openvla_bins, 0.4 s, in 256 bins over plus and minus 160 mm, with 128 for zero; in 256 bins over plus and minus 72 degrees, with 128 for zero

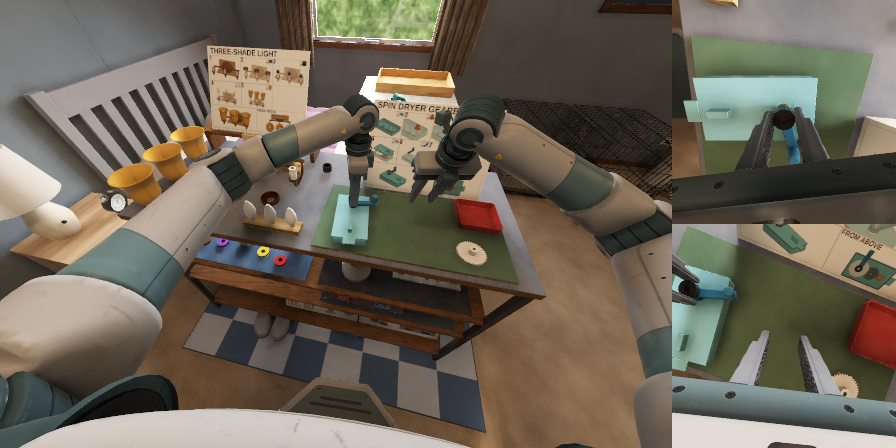R 237 -74 623, 0 37 93, 100 0 0, 42. L 56 -83 718, 0 66 75, -2 -75 66, 31. Base. Camera 562, 0 -66 -75

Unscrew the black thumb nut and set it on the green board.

128 128 128 128 128 128 84 128 128 128 128 128 128 83 128 128 128
